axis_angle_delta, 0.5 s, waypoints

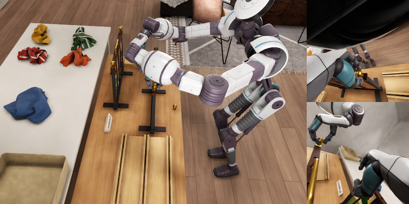R 788 -33 401, 28 30 -91, 63 66 42, 22, tips 24 29 134, 25 88 135, 9 54 93. L 689 213 399, 0 0 -100, 96 27 0, 22, tips 22 -35 153, 34 -79 154, 9 -76 155. Base. Camera 884 1495 1453, -11 -73 -67, -99 11 4

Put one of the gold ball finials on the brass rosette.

right position: -2.5 -12.2 -1.7; rotation: -0.11 0.39 -0.91 8.6; thumb: 0.0 0.0 0.0; index: 0.0 0.0 0.0; middle: 0.0 0.0 0.0
left position: 0.0 0.3 0.0; rotation: -0.01 0.00 1.00 40.5; gripper: 3.7; thumb: 0.0 0.8 0.0; index: 0.0 -0.7 0.0; middle: 0.0 -1.2 0.0
base: 0.0 0.0 0.0
